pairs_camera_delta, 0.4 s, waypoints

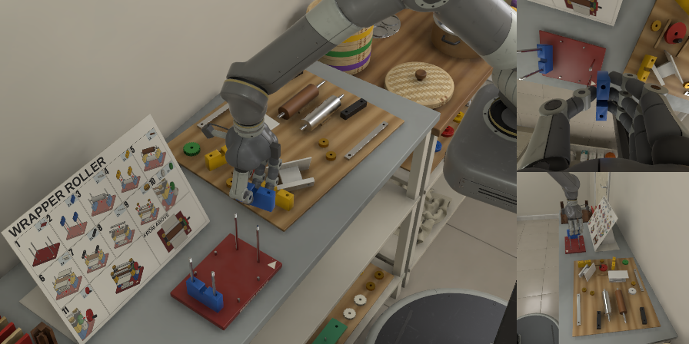R -14 37 1641, 2 70 72, 43 -65 62, 14, tips 0 -21 175, 30 17 178, 0 17 178, -30 17 178. Base. Camera 1397, -2 -70 -71

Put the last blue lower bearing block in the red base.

position x=-9 y=+29 z=-18 rotation rx=-0.1 ry=+7.7 rz=+8.1 grip=-14 thumb thumb_x=+0 thumb_y=+23 thumb_z=-10 index index_x=+0 index_y=-11 index_z=-4 middle middle_x=+0 middle_y=-14 middle_z=-5 ring ring_x=+0 ring_y=-12 ring_z=-4
